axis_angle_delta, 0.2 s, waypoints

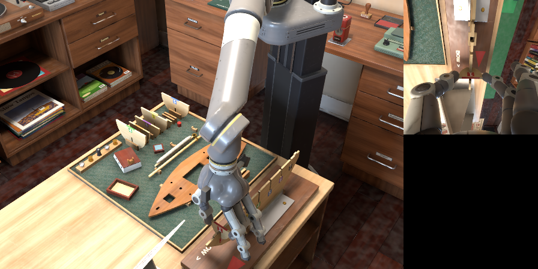R 567 592 976, 7 8 -99, -38 92 5, 50, tips 0 -38 176, 30 95 176, 0 36 178, -30 95 176. Base. Camera 888 1158 1806, -34 -69 -64, -89 46 -2

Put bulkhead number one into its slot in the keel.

position: 0.0 0.1 -0.7; rotation: 0.31 -0.95 0.00 0.8; gripper: 3.6; thumb: 0.0 0.9 -0.2; index: 0.0 0.0 0.0; middle: 0.0 -1.4 -0.3; ring: 0.0 0.0 0.0
base: 0.0 0.0 0.0
